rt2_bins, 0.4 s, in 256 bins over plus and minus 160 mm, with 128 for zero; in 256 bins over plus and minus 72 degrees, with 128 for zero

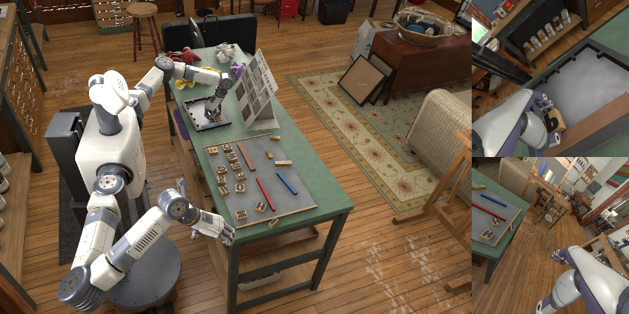R 403 -381 269, 0 0 -100, 100 0 0, 96, tips 15 -12 123, 21 106 124, 4 106 125, -13 107 122, -28 104 102. L 440 562 29, 21 8 -97, 92 32 23, 38, tips 15 -20 124, 24 -73 126, 6 -73 126, -10 -43 56, -22 -42 51. Base. Camera 403 -1016 1249, 7 71 -70, 100 -7 3

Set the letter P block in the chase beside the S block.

0 128 128 128 128 128 128 0 128 128 128 128 128 128 128 128 128 128 128 128 128 128 128 129 129 129 129 122 128 129 128 136 128 128 123 128 128 123 128 128 129 128 128 128 128 128 128 128
